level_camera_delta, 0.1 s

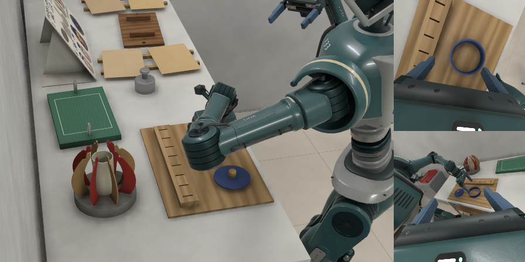R 298 813 1748, -59 34 -73, -72 19 67, 110. L 62 1077 1508, -16 92 37, 92 0 39, 110. Base. Camera 1161, 2 57 82, 100 -3 0

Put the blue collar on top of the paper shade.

R500500500 L520513519503473502500 B500500500
